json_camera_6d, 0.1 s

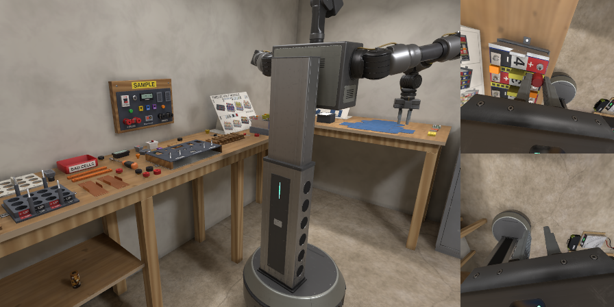R 913 -166 1464, 0 95 30, 92 11 -37, 27. L 368 -339 2056, 0 95 30, 77 19 -61, 23. Base. Camera 1321, 0 -95 -30
{"right": {"position": [0.913, -0.166, 1.464], "rotation": [0.387, -0.281, 0.878, 0.922, 0.114, -0.370], "gripper": 0.027}, "left": {"position": [0.368, -0.339, 2.056], "rotation": [0.642, -0.233, 0.730, 0.767, 0.191, -0.613], "gripper": 0.023}, "base": [0.000, 0.000, 0.000]}

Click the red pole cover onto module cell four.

{"right": {"position": [0.913, -0.166, 1.465], "rotation": [0.387, -0.280, 0.879, 0.922, 0.114, -0.370], "gripper": 0.027}, "left": {"position": [0.375, -0.314, 2.065], "rotation": [0.638, -0.236, 0.733, 0.770, 0.191, -0.609], "gripper": 0.000}, "base": [0.000, 0.000, 0.001]}
